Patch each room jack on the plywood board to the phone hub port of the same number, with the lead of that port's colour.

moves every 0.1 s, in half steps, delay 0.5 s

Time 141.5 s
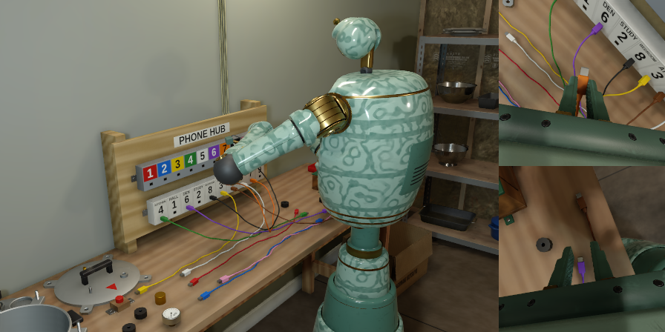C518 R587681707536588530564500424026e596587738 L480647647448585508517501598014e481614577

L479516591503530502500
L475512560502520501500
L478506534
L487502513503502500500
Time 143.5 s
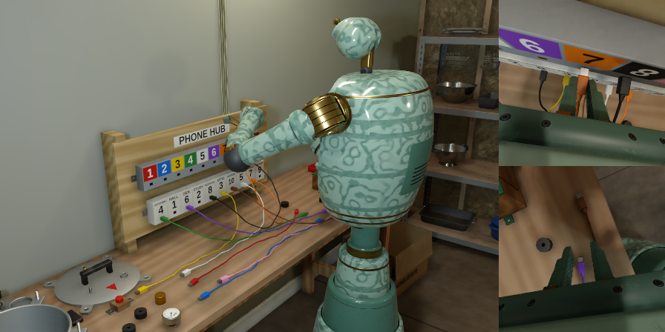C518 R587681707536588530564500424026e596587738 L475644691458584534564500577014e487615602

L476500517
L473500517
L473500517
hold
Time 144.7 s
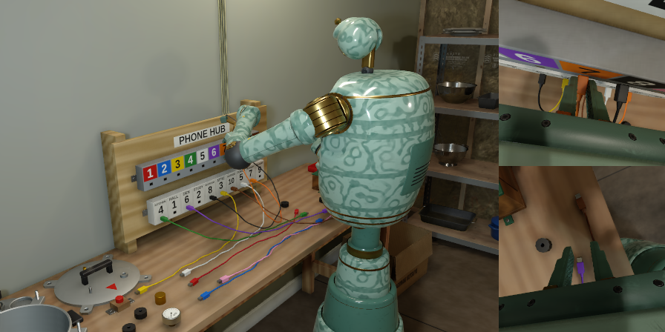C518 R587681707536588530564500424026e596587738 L473644692460585534564500577014e487614604

R498514486500496500500
R496528473503492500500 L508490493
R493540464503488500500 L514476486
R492546458502488497500 L522462466498496499500
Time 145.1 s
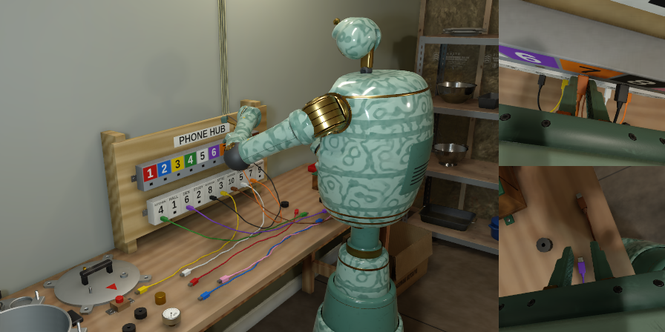C518 R587681707536588530564500424026e596587738 L473644692459585534564500577014e487615603

R491544460502488497500 L526454442495488493500
R494532469501490498500 L517470411491474485500e475478464
R498520480500494500500 L501490383486460479500e465468441
R499508492 L493504367484454475500
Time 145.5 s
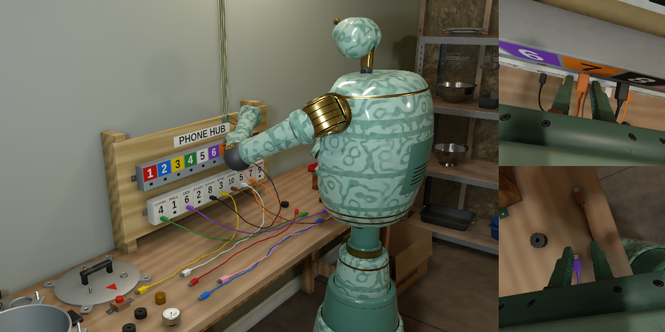C518 R586687702535588533569500427026e590593734 L475642691459585534563500577026e487614603

L491508360485450470500
L490516359490448471500
L484526362492448475500
L478542370495450481500e504496386
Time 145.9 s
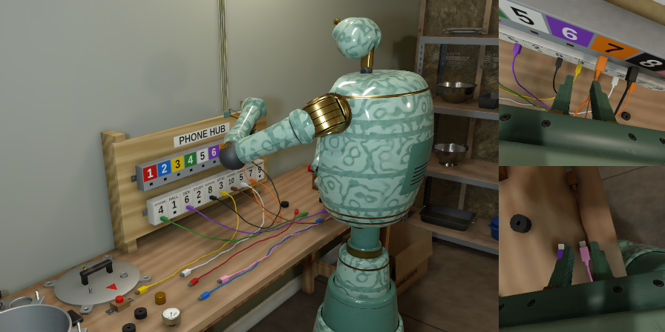C518 R584695696534587537573500432026e583600727 L478636673462590522549499587026e481610594

L473556379497450488500
L468566385499450494500
L465570390500450497500
L463572392499452502500
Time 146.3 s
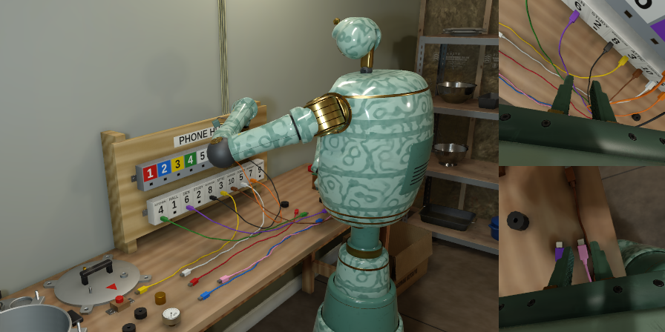C518 R584695695534587537574500432026e583601727 L475639644475597505515499599026e476602572

L462574393498452503500
L462574393497452508500
L462572393493452512500
L462572393492452514500
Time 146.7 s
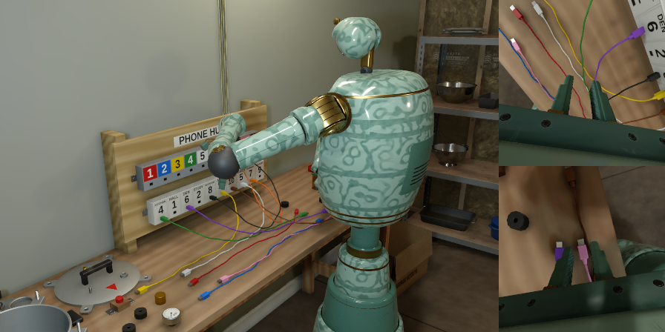C518 R584695695534587537574500432026e583601727 L469653620481598496478499598026e481603549

L464572395489452514500
L466576399485454516500
L470578412482456516500
L477570433483464515500
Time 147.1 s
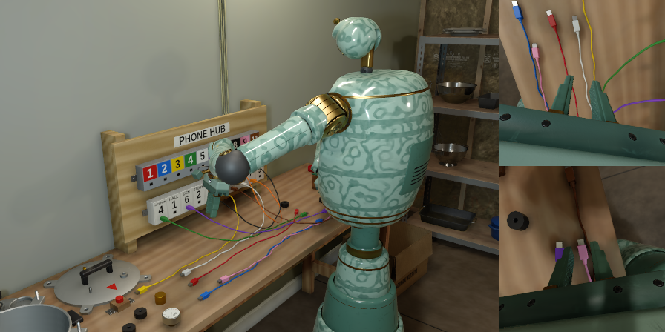C518 R584695695534587537574500432026e584601727 L461669597479597486445500584026e487601535

R500500500 L486558453483472512500
L491540473488482508500
L496524486492490507500
L498510496
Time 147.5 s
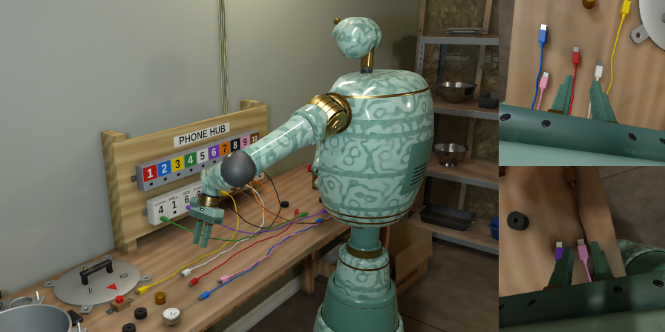C518 R584695695534587537574500432026e583601727 L453686576477592468420500560026e490603532

hold
L502500501500500500500
hold
R500502500
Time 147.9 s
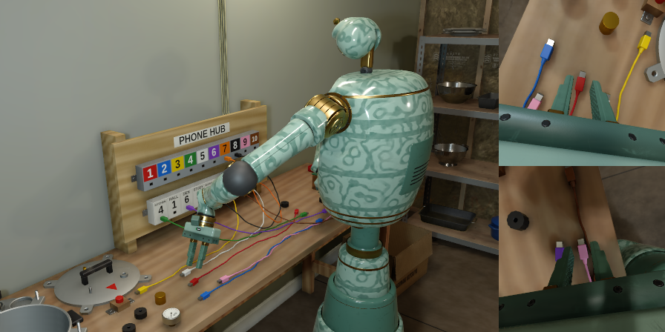C518 R584695695534587537574500432026e583601727 L451695568476587457412500547026e490609536

R500508500 L500508503500504500500
R497516500 L499518504500506500500
R496528502 L499530504498508499500
R497534500 L498536503498510499500
R497534500 L499536502
R498528499 L502530501
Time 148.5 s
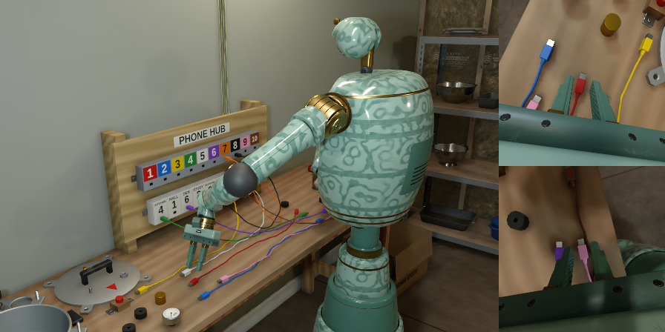C518 R584695695534587537574500432026e583601727 L451696568476587456412499547026e491610536

R500522500 L502524501
R500518500 L500518500
R500510500
hold
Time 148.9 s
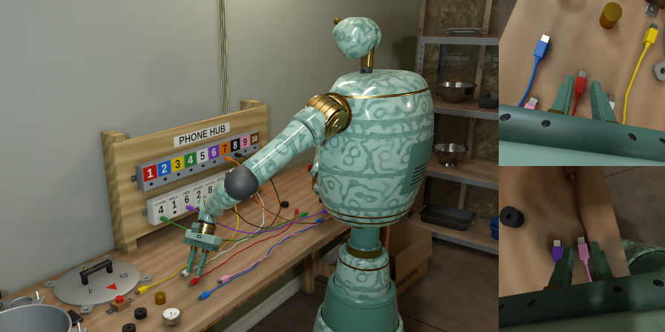C518 R583701696534587537573500432026e583606725 L450703569474586457415501552026e491615539

hold
hold
L500500500
R500500500502500501474 L500500500500502500474
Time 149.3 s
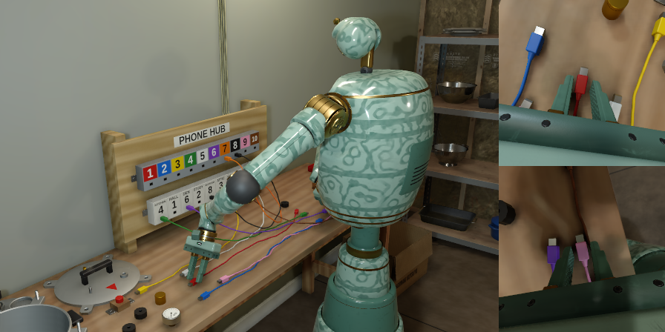C518 R583706696534587537574500432026e584609723 L450708569474586457415501552026e492617541

hold
hold
hold
hold
hold
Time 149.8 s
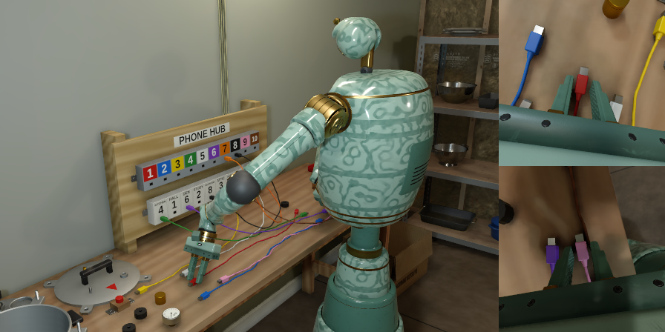C518 R583706696534587537574500432021e584609723 L450708569474586457415500553018e492617541

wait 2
R500488500500498500500 L500486500500504500500
R500472500500492500500 L502470501500510500500
R498448503498484499500 L500448503500518500500
R491432505497476500500 L500430510500528500500
R474432513492468504500 L495426529501540498500
R457440522485460509500 L493434551501550498500
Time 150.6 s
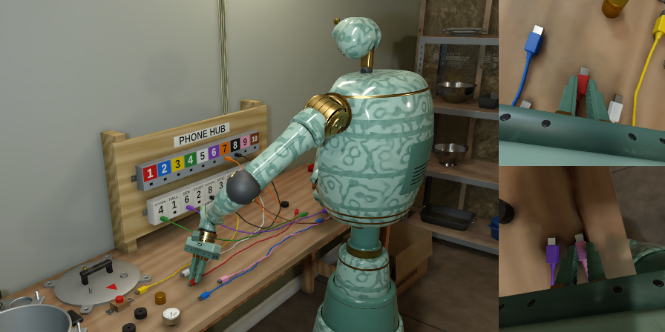C518 R583705696533587537574501433014e583608723 L450707569473586457416500554014e492616540

R437452534477454513500 L488442572500560500500
R424462541473448512500 L488450585500566500500
R414464544471444508500 L488452592500568500500
R410462543475442506500e542452528 L488452592502568501500
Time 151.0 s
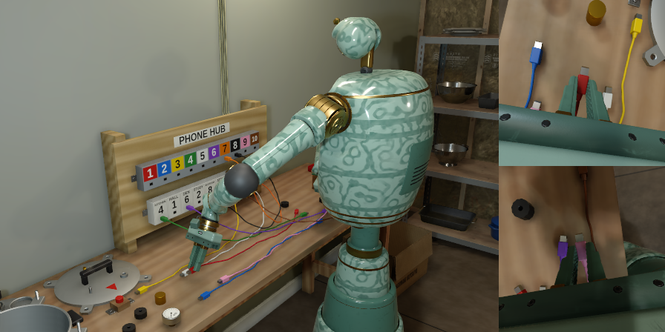C518 R580693697525588540584500446014e581597727 L450694572465587464429500570014e491608534

R406460548485440503500e538472523 L486454594503568500500
R403460551493436502500e521482512 L488458592501568498500
R403460551502434501500e502482501 L484472594500570500500
R403464551508436503500e491486495 L478492595500568500500
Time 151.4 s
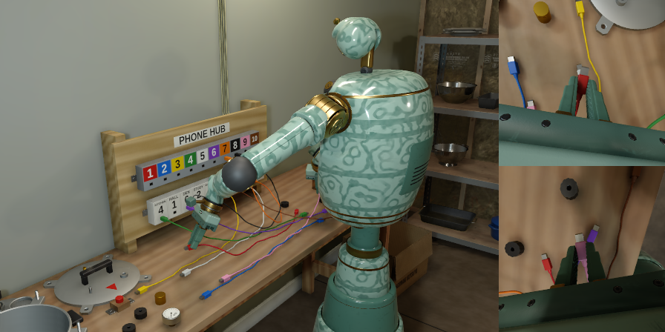C518 R565684705506596528598499481014e588581734 L447682589453587484468500595014e489605534

R407480549517440508500 L476508591501562498500
R411498544524444514500 L477518584503556500500
R422510537526450518500 L478518569502546501500
R434516532525458520500 L478514557500536500500
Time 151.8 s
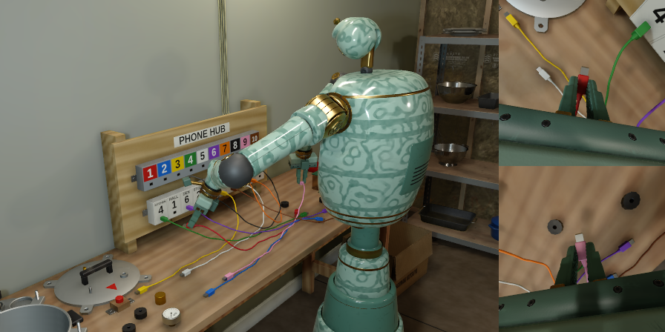C518 R544675715495598521596499527014e592576737 L444674609451587509518500598014e487604537

R448518527521468519500 L479510539500522500500
R456514524516476515500 L482504526500510500500
R467510519508486509500 L490500513
R475504516503492505500 L498500503
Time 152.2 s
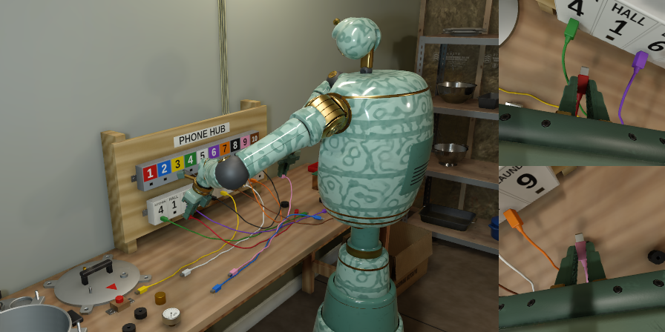C518 R525674725477593530578499563014e587576734 L439676627459587528556499583014e484608545

R488500508
hold
hold
hold
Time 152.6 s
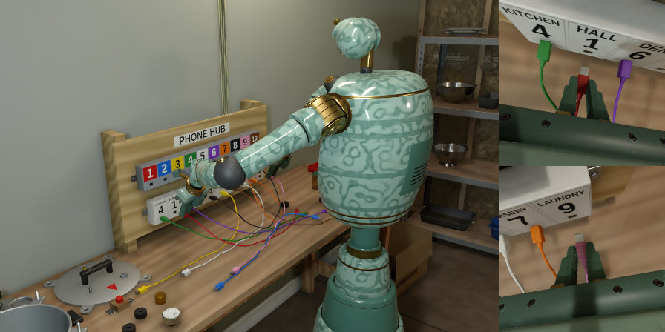C518 R515676730462586535565499576014e585581732 L435678633463587532565499576014e483610551

R500500500
hold
hold
hold
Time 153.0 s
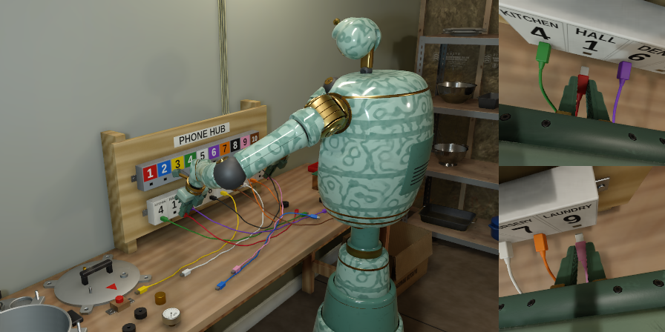C518 R513677731460585534564499577014e585581732 L435678633463587532564499576014e483610551

L500498500
hold
hold
L496500505
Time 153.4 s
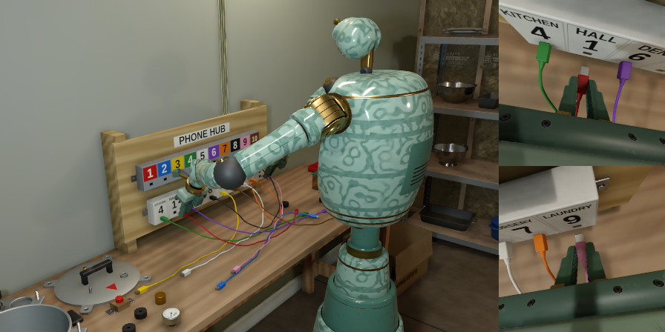C518 R513677731460585534564499577014e585581732 L435678633463587532564499577014e483610551

L491500508
L490500510
L488500511
L490500510
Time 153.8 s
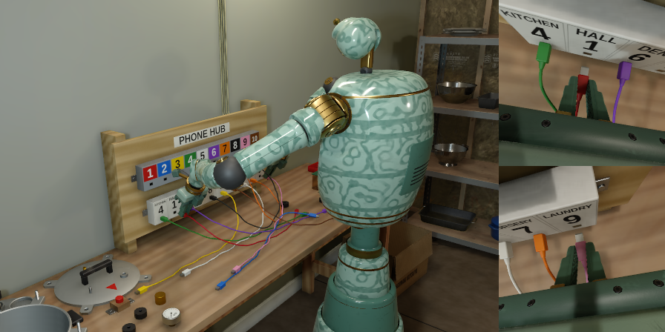C518 R513677731460585534564499577014e584581732 L435678633463587532564499577014e483610551

L491502508
L491502508e496496512
L490500510
L488498508
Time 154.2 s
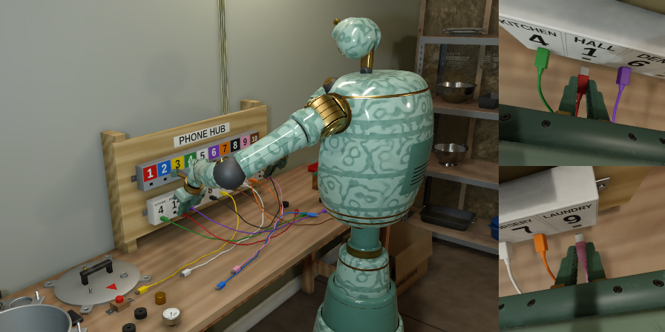C518 R513677731460585534564499577014e584581732 L433678635463587532564499576014e482611554

L488496508
L486496512
L483496515
L482498516
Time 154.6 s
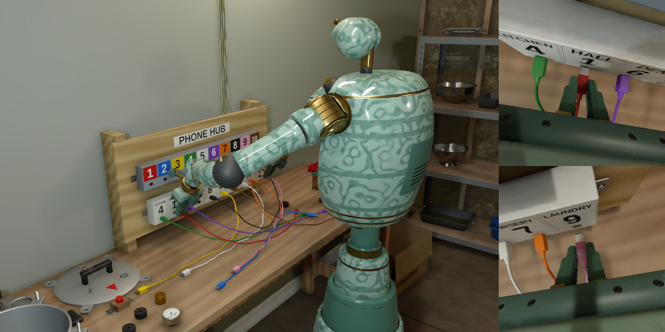C518 R513677731460585534564499577014e584581732 L430679637463587532564499576014e482611557

L479498517
L479498517505500504500
hold
hold
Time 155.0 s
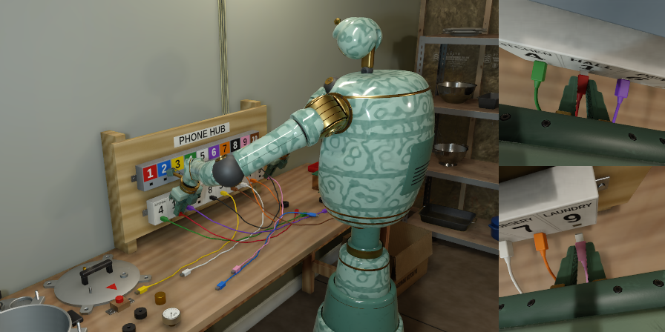C518 R514676731460585534564499577014e584581732 L429679638464588531564499576014e481611559

hold
L482498516506498505500
L481498518508498506500
L481496518
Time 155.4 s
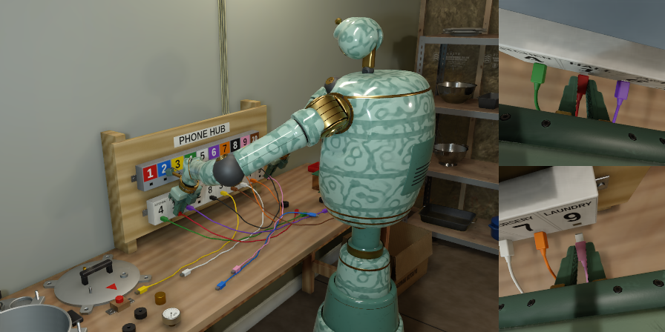C518 R514676731460585534564499577014e584581732 L429679638464588531565499576014e481611560

L481496518505500507500
hold
L482496516
L484496513
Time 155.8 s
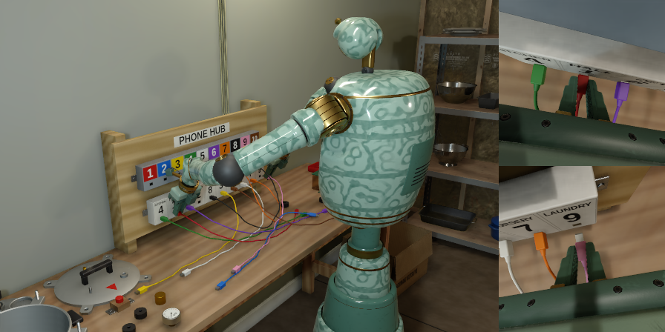C518 R514676731460585535564499577014e584581732 L429679638463587532564499577014e481612560

L492496507
L500496500
L503496500
hold
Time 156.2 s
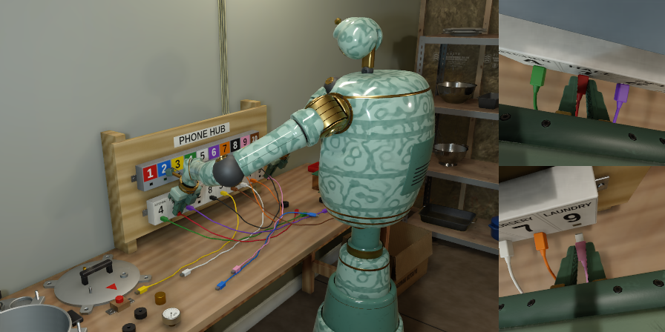C518 R514676731460585535564499577014e584581732 L428679639463587532564499576014e481612560

hold
L503496500
L504496498
hold
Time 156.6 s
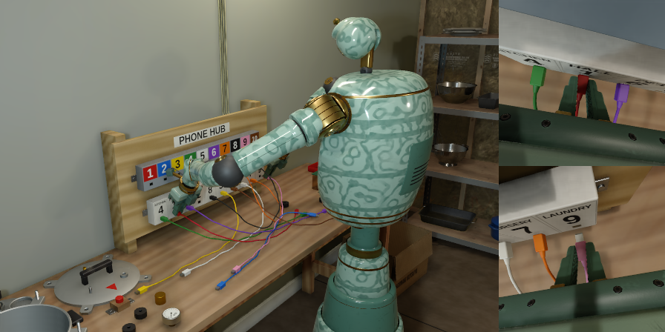C518 R513677732461585534564499576014e585581732 L428679639462586533564499576014e481612558

L505496497
hold
hold
R493502505
R487504510
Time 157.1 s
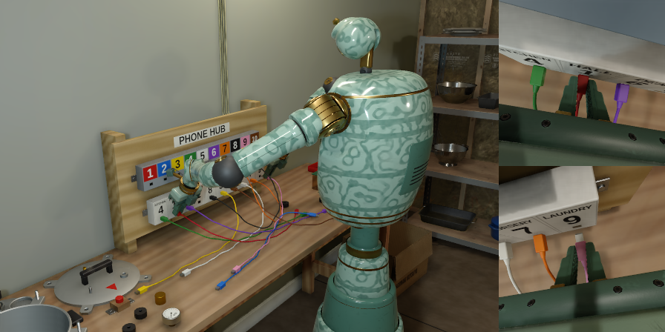C518 R513677732460585534564499577014e585581732 L428679639461586534564499577014e482612558

R488502508
R493500505500502500500
R496500505
R496502505
R495502506
R493502509
